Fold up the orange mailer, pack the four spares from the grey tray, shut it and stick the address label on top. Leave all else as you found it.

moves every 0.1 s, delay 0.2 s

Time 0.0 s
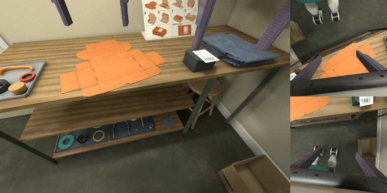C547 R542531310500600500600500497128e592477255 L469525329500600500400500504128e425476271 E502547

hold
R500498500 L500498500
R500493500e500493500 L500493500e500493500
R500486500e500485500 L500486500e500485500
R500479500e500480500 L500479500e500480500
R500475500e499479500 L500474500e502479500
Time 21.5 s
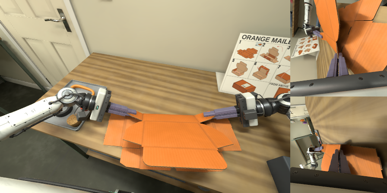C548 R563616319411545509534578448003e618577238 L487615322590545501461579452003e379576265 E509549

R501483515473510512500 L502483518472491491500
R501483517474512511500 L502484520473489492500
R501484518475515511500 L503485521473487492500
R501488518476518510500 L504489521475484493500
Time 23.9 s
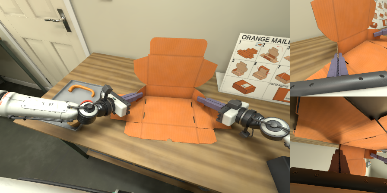C548 R563612342450536579414492449002e629561227 L493612349564537567574492434002e386551289 E509549

R496501500499505501500e499485515 L503503499499495500500
R498502499499504500500e499487512 L502502499499496500500
R499501499499502500500
L500500500500500500500
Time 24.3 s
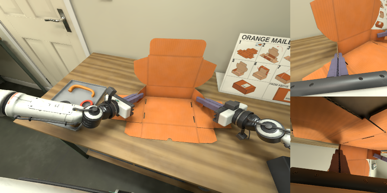C548 R563613342456538582411492456002e630551234 L494613349558538572580491440002e389552291 E509549

hold
hold
hold
hold
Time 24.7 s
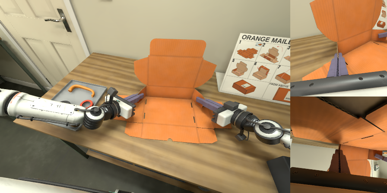C548 R563614342458539582410492458002e630548235 L494614349557539572580491441002e390552292 E509549

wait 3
R499500500500500501540 L501500500500500499540
R499500500500500501540 L501500500500500499540
R499500500500500501540 L501500500500500499540
R499499500500500500540 L500499501500500500540
R500500500500500500522 L500499501500500500540
L500500500500500500535
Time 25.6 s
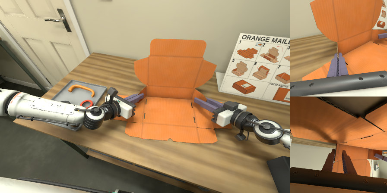C548 R562614342458538582410491458036e630549235 L494614348557539572580491441002e390552292 E509549

hold
hold
hold
hold
